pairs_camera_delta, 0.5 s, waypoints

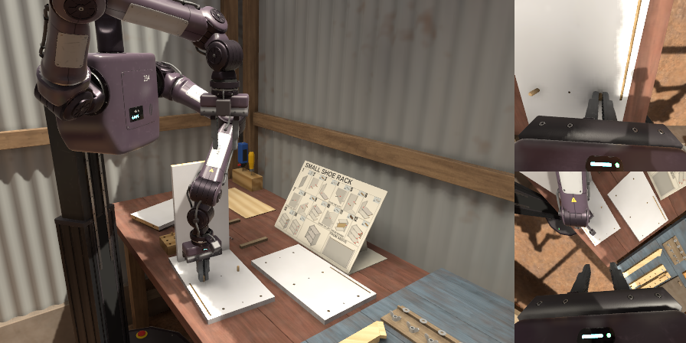R -78 -67 934, -2 95 32, 100 3 -1, 36. L -167 325 1184, -1 95 31, -88 14 -46, 6. Base. Camera 711, 1 -95 -31

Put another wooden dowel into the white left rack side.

R: position x=+1 y=+0 z=-1 | L: position x=+0 y=-1 z=+0 rotation rx=+0.1 ry=+0.0 rz=+0.1 grip=+17 | base forward=+0 left=+0 turn_left=+0.0
